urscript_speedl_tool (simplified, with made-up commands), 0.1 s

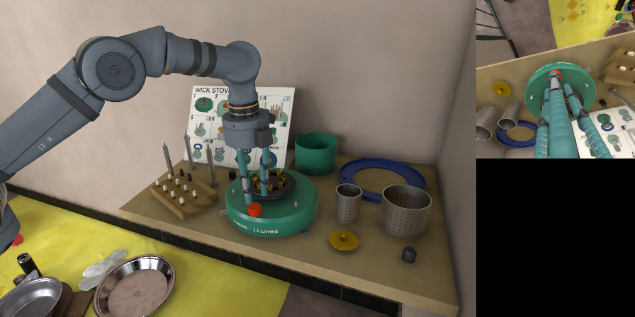R -6 396 575, 1 100 -1, -100 1 -6, 38. Base. Camera 523, -5 46 88, 99 11 0

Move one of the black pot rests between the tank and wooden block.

speedl(in_tool([-0.003, -0.002, -0.006, 0.00, 0.00, 0.00]), a=5)
rq_move(180)
set_base([0.000, 0.000, 0.00])
